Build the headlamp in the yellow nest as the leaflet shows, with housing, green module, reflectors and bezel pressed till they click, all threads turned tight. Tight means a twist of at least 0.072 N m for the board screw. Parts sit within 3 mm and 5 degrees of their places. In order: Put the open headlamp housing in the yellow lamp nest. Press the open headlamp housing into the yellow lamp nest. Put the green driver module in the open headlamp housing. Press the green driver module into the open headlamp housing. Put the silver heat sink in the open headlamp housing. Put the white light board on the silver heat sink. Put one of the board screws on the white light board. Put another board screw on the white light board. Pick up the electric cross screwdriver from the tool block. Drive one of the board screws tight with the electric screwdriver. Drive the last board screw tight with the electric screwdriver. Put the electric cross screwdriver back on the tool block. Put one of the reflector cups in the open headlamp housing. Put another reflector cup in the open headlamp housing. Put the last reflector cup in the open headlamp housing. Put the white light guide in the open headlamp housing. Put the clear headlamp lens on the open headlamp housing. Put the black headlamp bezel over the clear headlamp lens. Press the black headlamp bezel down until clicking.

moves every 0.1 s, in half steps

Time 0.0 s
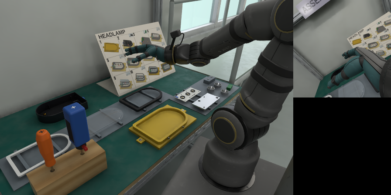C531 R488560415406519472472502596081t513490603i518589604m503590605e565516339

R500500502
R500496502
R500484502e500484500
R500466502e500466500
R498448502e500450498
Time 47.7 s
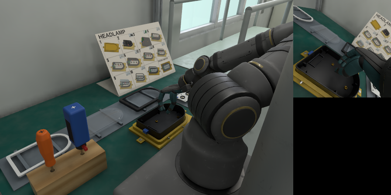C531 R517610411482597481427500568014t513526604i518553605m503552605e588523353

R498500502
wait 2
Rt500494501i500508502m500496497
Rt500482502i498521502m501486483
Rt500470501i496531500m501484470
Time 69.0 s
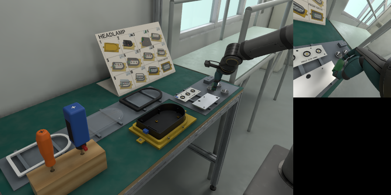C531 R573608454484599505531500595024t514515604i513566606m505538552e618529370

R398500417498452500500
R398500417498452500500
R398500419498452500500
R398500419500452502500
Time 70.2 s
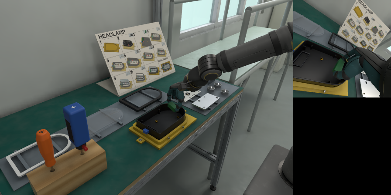C531 R523608413486599492452500588024t513515604i513566606m505538552e613530370

R398500417500452502500
R403506422500454502500
R412514430500458502500
R435526449500468500500
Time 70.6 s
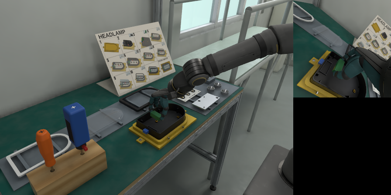C531 R508609400488599488432500573024t513515604i513566606m505538552e607534380

R459536468500480500500
R480538486500490500500
R493534495
R498522498
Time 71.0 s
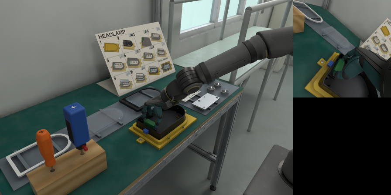C531 R504615397489599488427500568024t513515604i513566606m505538552e602537384

hold
R500504500
hold
hold
hold
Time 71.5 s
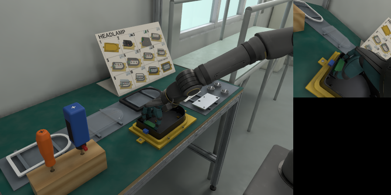C531 R504616397489599488427500568024t513515604i513566606m505538552e602537384

hold
hold
R502498502
hold
R502498502
R502498502
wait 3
R500502500500500502500
R502506500499502504500
R504510501501502504500
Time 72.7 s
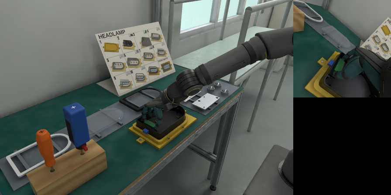C531 R504616397488598487427500568024t513515604i513566606m505538552e602537384

R504512501501502504500
R502514500501502504500
R502516502
R502514502
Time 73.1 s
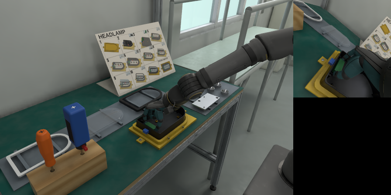C531 R505619397485598488428498569024t513515604i513566606m505538552e601537383

R502514502
R502510500
R500508500t502520496
hold
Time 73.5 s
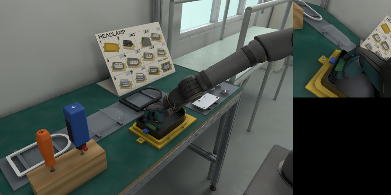C531 R505620397485598488428497570024t513515604i513566606m505538552e601537383

hold
hold
R500500502
hold
hold
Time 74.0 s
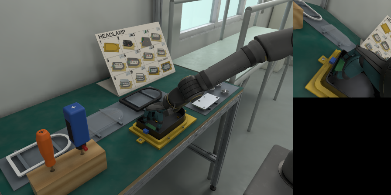C531 R505620398485598488428497570025t513515604i513565606m505538552e601537383

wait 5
Rt502515497i501486497
Rt500504500i500496500
Rt500499500i500501500
Rt500499500i500501500
Rt500498500i500502500
Rt500498500i500502500
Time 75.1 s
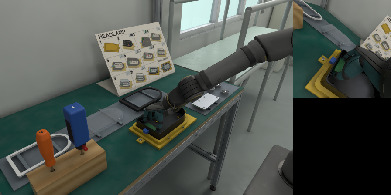C531 R505620398485598488428498570028t513512605i513567606m505538552e601537383

Rt500493500i500506500m500499502
Rt500493500i500504500m500499505
Rt500496500m500498506
Rm500499506
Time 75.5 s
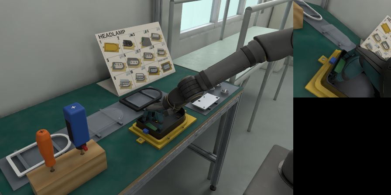C531 R505620398485598488428498570036t513506605i513572606m505537556e601537383

R500498500t500501500m500500505
R500494500
R500490500498498500500
R500484502m500500501
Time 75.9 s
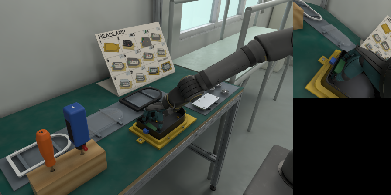C531 R505620397485598488428498569035t513506605i513572606m505536561e601537383

R500482502496498497500m500500501
R500482502
R500482502496498497500
hold
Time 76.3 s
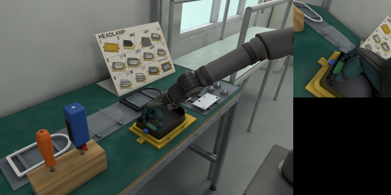C531 R504617397487598487427500569035t513506605i513572606m505536562e602537383

hold
hold
Rt500502500i500498500
Rt500508500i500492500
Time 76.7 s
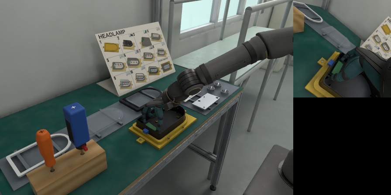C531 R504616397487598486427500568034t513507605i513571606m505536562e602537384

Rt500511500i500489500
Rt500511500i500489500
Rt500510500i500494500
Rt500502499i500494499
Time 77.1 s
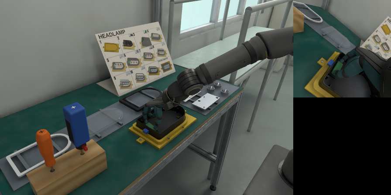C531 R504616398487598486427500568017t513520605i513562606m505536562e602537384

Rt500501499i500493498m500500499
Rt500505499i501488498m500500498
hold
hold
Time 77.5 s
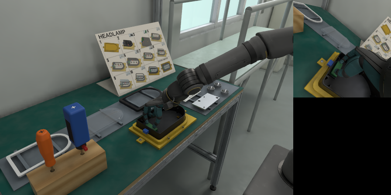C531 R504616398487598486427500568012t513523604i513557605m505536561e602537384

Rm500500499
Rt501503499i501491498
Rt500503499i501490498m500500499
Rt500504499i501489497m500500499
Rt500504499i501488497m500500498
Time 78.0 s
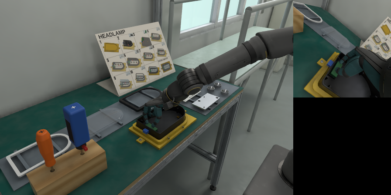C531 R504616398487598486427500568006t513528603i513557605m505536559e602537384

Ri501487496
Rt501504499i502486496m500501498
Ri502485496
Rt499493502i500499500m500500505
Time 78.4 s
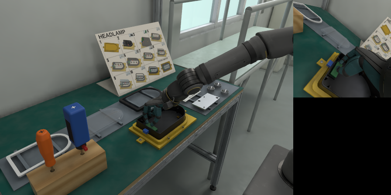C531 R504616398487598486427500568002t514532602i513556605m505537557e602537384

hold
hold
R502504498t500497501
R502508500i500495499
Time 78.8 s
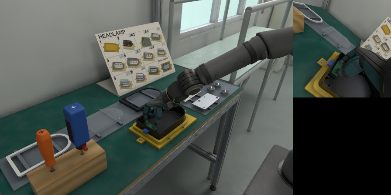C531 R504616398487598486427500568012t513524604i513559606m505536562e602537384

R502512500
R502514500i500494499
R502516500i500493499
R502518498t501503499
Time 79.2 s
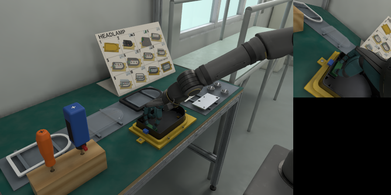C531 R504617398487598486427500568012t512523604i512559606m505537562e602537384

R500522498t502509498i502489497m500500498
R500524498t502513497i502485496m500500497
R500526498t502513497i502484496
R502524498t501511497i502482495m500500497
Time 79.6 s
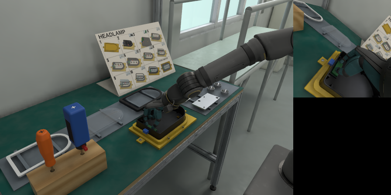C531 R504618398487598486427500568007t513528603i512559606m505537560e601538384

R502526498t501510497m500500497
Rt501509497i502483495
Rt501506499i503485496m500500497
Rt500499500i502488497
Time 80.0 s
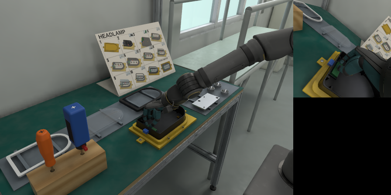C531 R504619398485598487427498568000t514536601i513556605m506537556e601538384

R500500500500500500500t499487504i500499501m500500505
Rt498484504m500500505
Rt499483504i500498501m500500505
Rt499483503
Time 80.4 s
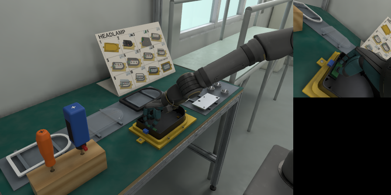C531 R503618398485598487427498568004t513530603i513555606m506536561e601537383

Rt499484503m500500502
Rt499485503
R502504500t499485502i500501499
R502486500t499479501i500507500
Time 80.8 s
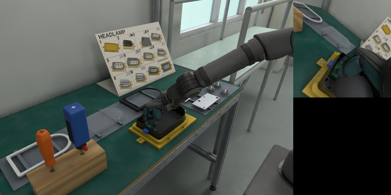C531 R503618398485598487427498568011t513523605i513555605m506536562e601537384

R507466503t499472499i500513500
R528452522500500498500t499469496i500517500
R556450546503500496500t500486498i500518500
R585466567505500495500t500495500i500517500e568478485
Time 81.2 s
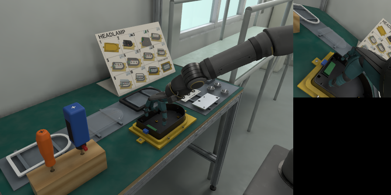C531 R507612401486598487427499568049t512493603i513572606m506536562e606535382

R601482579505500493500t501502501
R606494584506500491500t500502501
R610500586506500491500
R610500586506500491500e571500502
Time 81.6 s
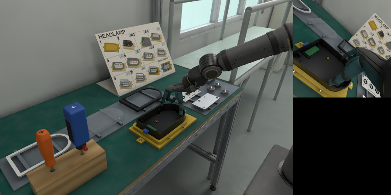C531 R525610416490599491427499568053t512495604i513584606m506536562e617533380

R609500588506502491500e574506508
R611500589506502491500e577512515
R611500589508502491500e578518517
R612500587507500493500e578522517
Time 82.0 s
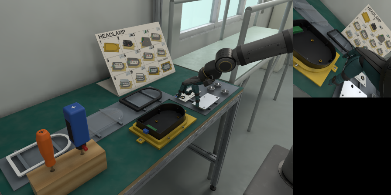C531 R543610430495600495427500569053t512495604i513584606m506536562e629534382

R610500586507500493500
R604500581505500493500
R597502576505500493500
R579508564503502493500
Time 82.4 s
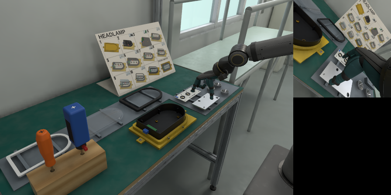C531 R560610443498600498427500568053t512495604i513584606m506536562e641538384

R560514548503502494500
R537522530
R517524516502500498500
R507520505
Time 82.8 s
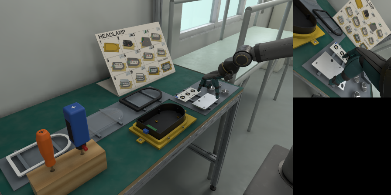C531 R566613448500600499428500569053t512495604i513584606m506536562e645541386

hold
R500504500
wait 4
R498500500
hold
hold
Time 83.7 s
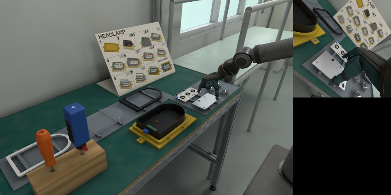C531 R566614448500600500427500569053t512495604i513584606m506536562e644540386

R499518504
R501534506
R503544507
R501540504
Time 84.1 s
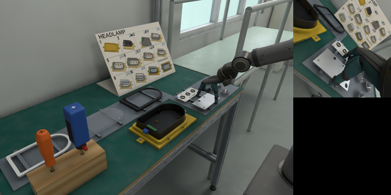C531 R566618448500600500427500569053t512495604i513584606m506536562e643541387

R502530502
R500522502
hold
hold
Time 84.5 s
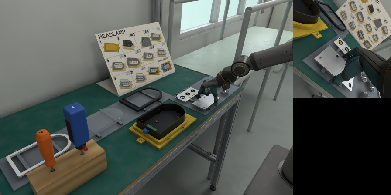C531 R566623449500600500427500569053t512495604i513584606m506536562e641541388

hold
Rt501504500i500499500
Rt501509500i500494500
Rt500511500i500490499
Rt500505500i500491499
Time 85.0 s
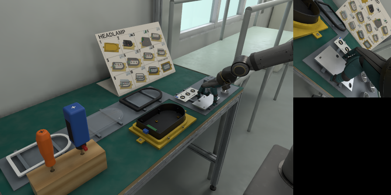C531 R566623449500600500427500569041t513503604i513576605m506536562e641541388

Rt499500500i500501500
Rt500507500i500496501m500500499
Rt500515500i500490501m500500497
Rt501519499i501483500
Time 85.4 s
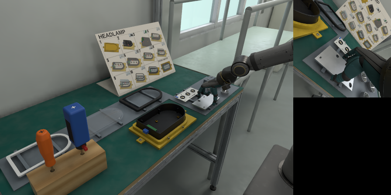C531 R566623449500600500427500569040t512505604i513576606m506536561e641541388

Rt501517499m500500497
Ri501483500m500500497
hold
Rm500500497
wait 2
R500478500m500500498
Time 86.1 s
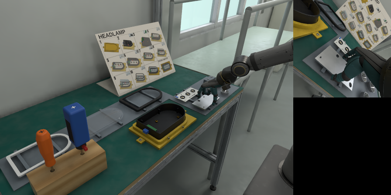C531 R566623449500600500427500569039t513505604i513576606m506537556e641541388

R496454497e516502489
R480432486e512494482
R459424472m500501498
R432440450
